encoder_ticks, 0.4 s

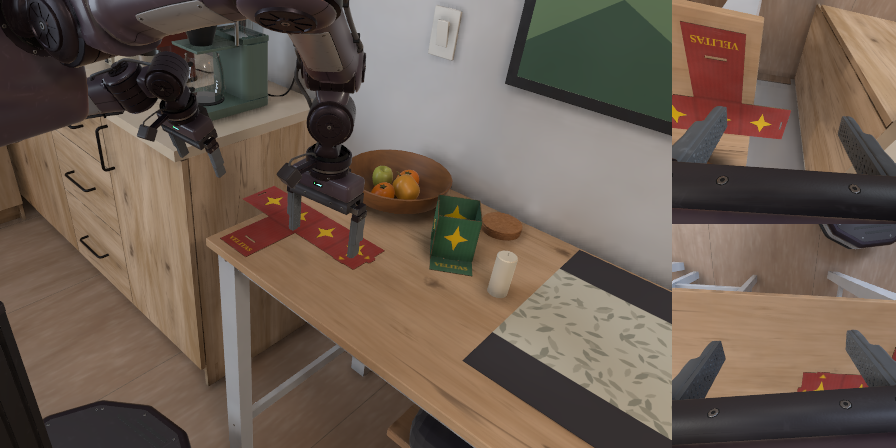R joints 3 109 -30 124 -57 2 120, 309 -420 1005, 0 0 -100, 2 100 0, 110. L joints 17 8 -60 111 2 -105 56, 386 -56 990, 34 4 -94, 4 100 6, 101. Torso joints 852. Base. Camera -316 -830 1515, 71 44 -55, 56 -82 7
2077,3291,1709,3459,1398,2071,3414,110,2247,2136,1360,3310,2068,856,2683,101,852,0,0,2048

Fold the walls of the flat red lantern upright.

2014,3142,1825,3473,1276,1959,3480,110,2419,2271,1173,3354,2017,950,2814,71,852,0,0,2048
